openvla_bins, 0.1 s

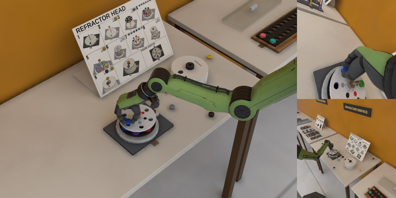R -73 76 1627, -2 72 70, -99 -11 9, 15, tips 15 31 124, 24 61 126, 6 62 125, -10 43 56. Base. Camera 1286, 1 -71 -70

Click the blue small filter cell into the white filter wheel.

128 129 129 128 128 128 0 128 128 128 128 128 128 128 128 128 128 128 128 128 128 128
